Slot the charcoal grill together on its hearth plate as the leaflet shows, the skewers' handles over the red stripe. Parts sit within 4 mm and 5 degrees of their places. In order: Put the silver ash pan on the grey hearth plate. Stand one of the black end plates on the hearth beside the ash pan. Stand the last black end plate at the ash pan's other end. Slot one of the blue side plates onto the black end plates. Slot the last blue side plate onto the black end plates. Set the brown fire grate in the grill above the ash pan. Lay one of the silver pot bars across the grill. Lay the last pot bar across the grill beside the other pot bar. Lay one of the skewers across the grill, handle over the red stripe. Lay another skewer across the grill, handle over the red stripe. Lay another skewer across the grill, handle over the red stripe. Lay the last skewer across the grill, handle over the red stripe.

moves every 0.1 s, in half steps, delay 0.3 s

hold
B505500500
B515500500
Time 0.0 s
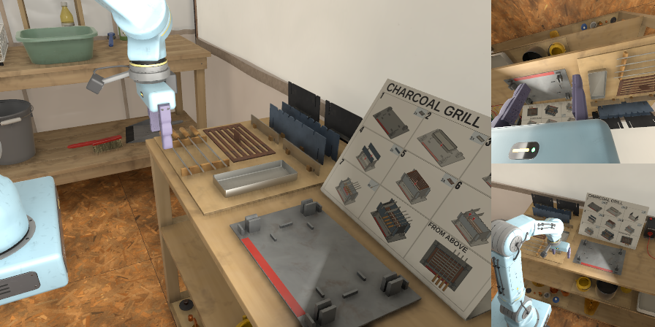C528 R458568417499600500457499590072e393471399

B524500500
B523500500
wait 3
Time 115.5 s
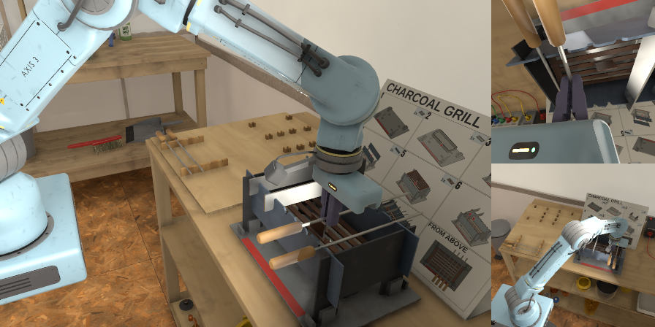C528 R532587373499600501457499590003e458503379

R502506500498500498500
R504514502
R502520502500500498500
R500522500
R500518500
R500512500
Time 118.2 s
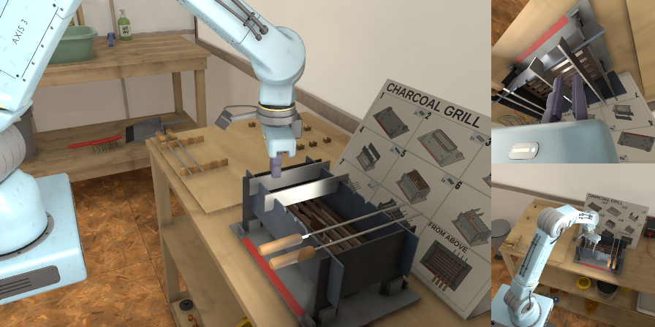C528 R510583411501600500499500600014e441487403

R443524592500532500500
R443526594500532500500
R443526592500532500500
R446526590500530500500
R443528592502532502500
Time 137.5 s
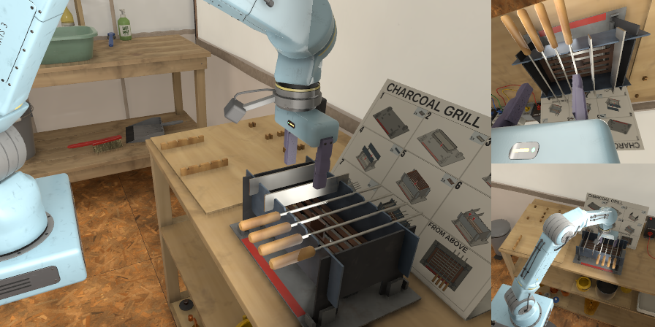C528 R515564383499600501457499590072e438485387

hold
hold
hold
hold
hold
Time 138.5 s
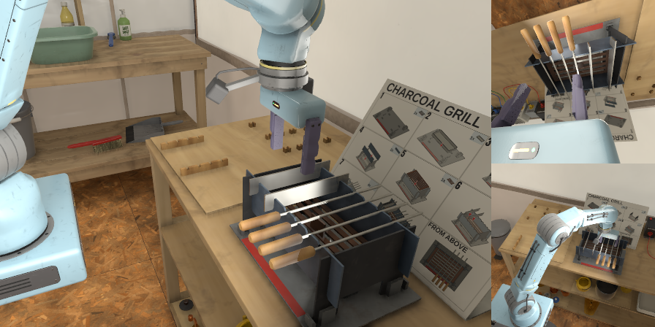C528 R512560381499600501457498590072e435484387

hold
hold
hold
hold
hold
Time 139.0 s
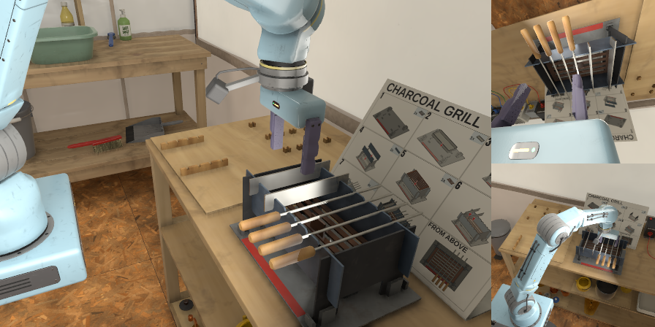C528 R512560381499600501457498590072e435484387

done
